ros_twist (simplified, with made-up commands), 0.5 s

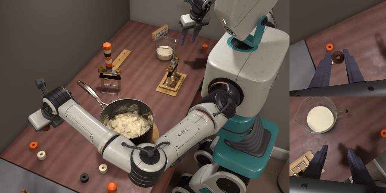R 375 -262 143, 25 -17 -95, -59 -81 0, 48. L 552 501 164, 56 -9 -82, -18 -98 -1, 28. Base. Camera -90 881 941, 38 -61 -69, -85 -53 0

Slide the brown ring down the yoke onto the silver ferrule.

right_twist: {linear: {x: -0.030, y: -0.198, z: -0.097}, angular: {x: 0.00, y: 0.01, z: 0.26}}
right_gripper: {position: 0.048}
left_twist: {linear: {x: -0.076, y: -0.225, z: 0.055}, angular: {x: 0.00, y: 0.00, z: -0.35}}
left_gripper: {position: 0.000}
cmd_vel: {linear: {x: 0.000, y: 0.000}, angular: {z: 0.000}}
